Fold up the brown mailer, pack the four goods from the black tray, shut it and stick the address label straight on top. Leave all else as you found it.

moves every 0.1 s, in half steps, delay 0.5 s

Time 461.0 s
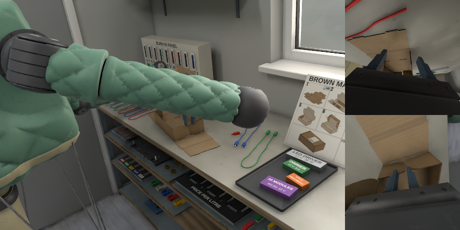C523 R498653576497598518405503469023e536581446 L477659662518582445598482507080e360626625

L441500450501496503500e429510510
L435502460503494506486e429510507
L460504458506486513500e459512495
L493506452512478519460
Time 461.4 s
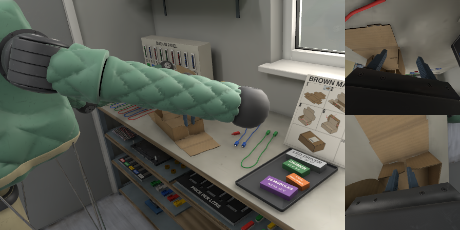C523 R498653576496598518405502469023e536581446 L485659655519581445598485512080e365627621

L515510439517476522466
L522512430518478520495
L524510426516486512500
L525510422514498508540
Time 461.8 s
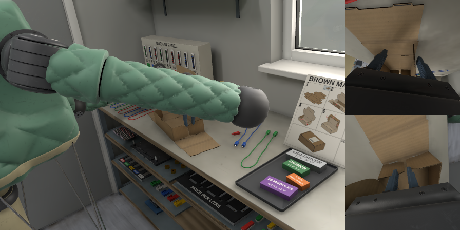C523 R498653576497598518405503469024e536581446 L474659645518584449598490518066e350631622

L525510425511504504540
L529508422510506503540
L528504440508506502530
L521494468
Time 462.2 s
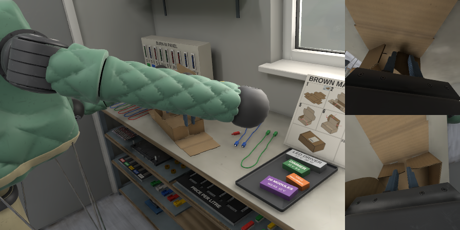C523 R498653575497598518405502469024e536581446 L477661633514591462594500534040e351634618

R497496498 L509496484
L494498494
L476498493
L465498489
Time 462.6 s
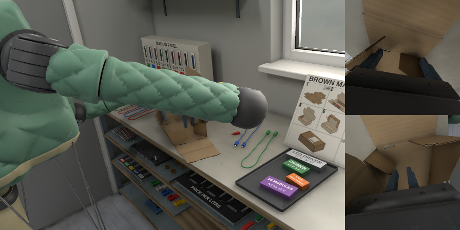C523 R498656576496598517405501469023e535583446 L483663620511594468594500533110e355637614

L482496499502500501500
L503494518503500502460
L499492553506500501460
L482490582508500502460
